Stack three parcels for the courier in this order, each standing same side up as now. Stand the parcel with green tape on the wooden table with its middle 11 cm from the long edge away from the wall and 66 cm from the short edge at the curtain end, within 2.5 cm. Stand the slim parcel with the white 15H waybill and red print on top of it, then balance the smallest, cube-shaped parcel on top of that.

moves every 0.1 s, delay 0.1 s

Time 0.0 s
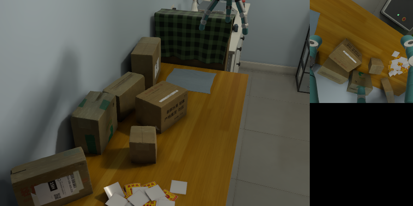C531 R560577497500600500466500406142t500418647i571541647m429541647e572516476

hold
R497500501500501500500t500501500i499499500m501499500
R492500501500502500500t500509503i488493504m512493504
R481500503501505499500t500501500i499499500m501499500
R470500505502508498500t500506501i492496502m508496502
R459500505503510498500t500514503i482490504m518490504
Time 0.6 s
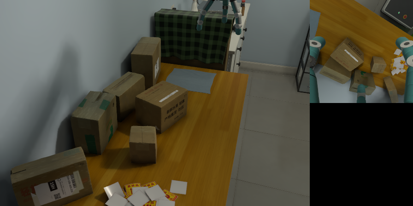C531 R553577498502600501460502408136t500423648i565537648m435537648e565516477

R451500505504512498500t500498499i504502498m496502498
R446499503504513498500
R444499501504514498500
R444499498504513499500
R445499495504513500500
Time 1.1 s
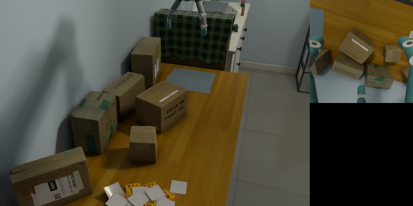C531 R523577499507599508439511422142t500421647i568539647m432539647e538516476

R445499492503513501500
R446499491503512501500
R446499489503512501500
R446499487503511502500
R447499484503511502500
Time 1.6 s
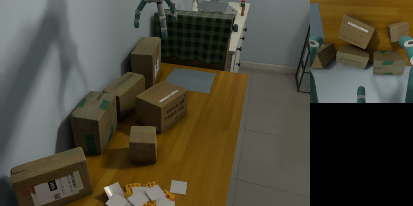C531 R497576494507599512424513436142t500421647i569539647m431539647e511516471

R448499482503511502500
R448500480502511502500
R449500479502511503500
R450500477502511503500
R451500475502510503500
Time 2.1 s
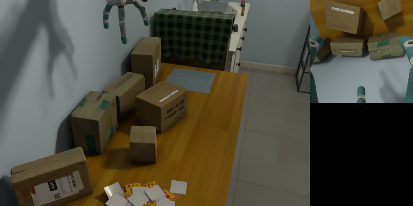C531 R468576483506599516412513455142t500421647i569539647m431539647e487516462

R452500473502510503500
R453500472501510503500
R457500473501509502500
R463500476501508502500
R474500481500506502500
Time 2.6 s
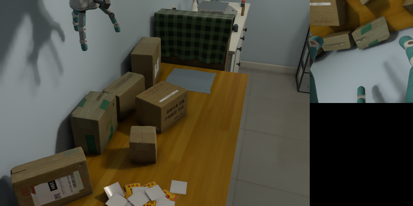C531 R447576470505598517405510469142t500421647i569539647m431539647e466516449

R484500487500504502500
R492500494
R496500498
hold
hold
